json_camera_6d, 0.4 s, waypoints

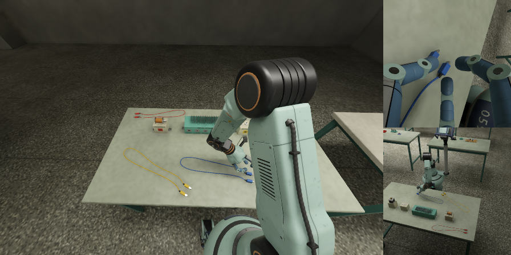R 288 197 661, 71 61 37, -2 54 -84, 26, tips 0 -21 147, 18 10 146, -18 10 146. Base. Camera 735, 0 -62 -78
{"arm": {"position": [0.288, 0.197, 0.661], "rotation": [0.709, -0.585, -0.395, -0.023, 0.540, -0.842], "gripper": 0.026, "thumb": [0.000, -0.021, 0.147], "index": [0.018, 0.010, 0.146], "middle": [-0.018, 0.010, 0.146]}, "base": [0.000, 0.000, 0.000]}

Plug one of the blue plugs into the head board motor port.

{"arm": {"position": [0.291, 0.210, 0.673], "rotation": [0.727, -0.561, -0.396, -0.106, 0.478, -0.872], "gripper": 0.026, "thumb": [0.000, -0.021, 0.147], "index": [0.018, 0.010, 0.147], "middle": [-0.018, 0.010, 0.147]}, "base": [0.000, 0.000, 0.000]}
